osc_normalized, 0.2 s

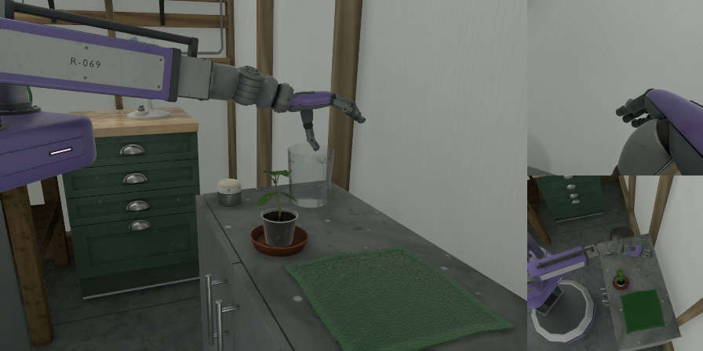R 500 556 1010, 49 27 -83, 72 40 56, 93, tips 15 -10 122, 21 103 119, 4 105 123, -13 105 119, -28 102 98. Camera 738 -324 1183, -41 86 -30, 90 43 0

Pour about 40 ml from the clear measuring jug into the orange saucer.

[0.121, 0.082, -0.003, 0.034, -0.083, -0.064, -1.00, 0.000, 0.000, 0.000, 0.000, 0.000, 0.000, 0.000, 0.000, 0.000, 0.000, 0.000, 0.000, 0.000, 0.000, 0.000]
